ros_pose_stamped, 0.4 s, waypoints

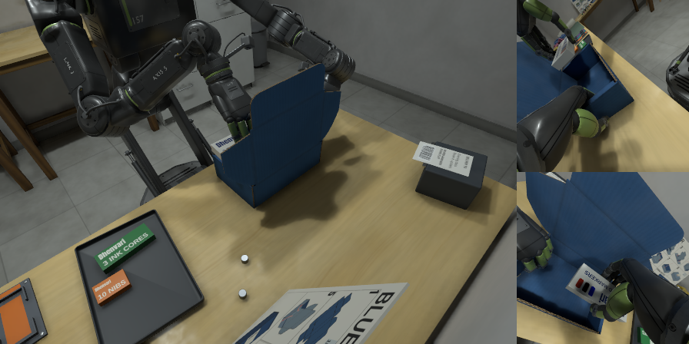R 533 -56 911, -1 -1 -100, 100 -7 -1, 51, tips 15 14 124, 21 79 125, 4 79 125, -13 79 122, -27 90 109. L 549 122 800, 3 -4 -100, 7 100 -4, 3, tips 16 -46 121, 21 -64 125, 4 -64 124, -12 -64 121, -28 -78 109. Base. Camera 965 -392 1327, -55 47 -70, 68 73 -5
right_pose: {position: {x: 0.5334, y: -0.0556, z: 0.9113}, orientation: {x: 0.732, y: 0.681, z: -0.008, w: 0.002}}
right_gripper: {position: 0.0507}
right_thumb: {thumb_x: 0.0155, thumb_y: 0.0137, thumb_z: 0.1242}
right_index: {index_x: 0.0209, index_y: 0.0795, index_z: 0.1251}
right_middle: {middle_x: 0.0039, middle_y: 0.0795, middle_z: 0.1254}
right_ring: {ring_x: -0.0127, ring_y: 0.0792, ring_z: 0.1219}
right_little: {little_x: -0.0274, little_y: 0.0901, little_z: 0.1089}
left_pose: {position: {x: 0.5491, y: 0.1222, z: 0.7996}, orientation: {x: 0.033, y: 0.999, z: -0.021, w: 0.014}}
left_gripper: {position: 0.0031}
left_thumb: {thumb_x: 0.0162, thumb_y: -0.0459, thumb_z: 0.1210}
left_index: {index_x: 0.0215, index_y: -0.0638, index_z: 0.1250}
left_middle: {middle_x: 0.0037, middle_y: -0.0642, middle_z: 0.1240}
left_ring: {ring_x: -0.0121, ring_y: -0.0644, ring_z: 0.1209}
left_little: {little_x: -0.0277, little_y: -0.0781, little_z: 0.1095}
base: {forward: 0.0000, left: 0.0000, turn_left: 0.000}

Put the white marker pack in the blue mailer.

right_pose: {position: {x: 0.5464, y: -0.0114, z: 0.8480}, orientation: {x: 0.730, y: 0.683, z: -0.007, w: 0.000}}
right_gripper: {position: 0.0363}
right_thumb: {thumb_x: 0.0150, thumb_y: 0.0279, thumb_z: 0.1222}
right_index: {index_x: 0.0209, index_y: 0.0711, index_z: 0.1242}
right_middle: {middle_x: 0.0040, middle_y: 0.0749, middle_z: 0.1248}
right_ring: {ring_x: -0.0125, ring_y: 0.0769, ring_z: 0.1217}
right_little: {little_x: -0.0273, little_y: 0.0902, little_z: 0.1090}
left_pose: {position: {x: 0.5492, y: 0.1223, z: 0.7997}, orientation: {x: 0.033, y: 0.999, z: -0.019, w: 0.014}}
left_gripper: {position: 0.0000}
left_thumb: {thumb_x: 0.0204, thumb_y: -0.0744, thumb_z: 0.1038}
left_index: {index_x: 0.0196, index_y: -0.0432, index_z: 0.1163}
left_middle: {middle_x: 0.0041, middle_y: -0.0555, middle_z: 0.1202}
left_ring: {ring_x: -0.0125, ring_y: -0.0615, ring_z: 0.1197}
left_little: {little_x: -0.0277, little_y: -0.0779, little_z: 0.1095}
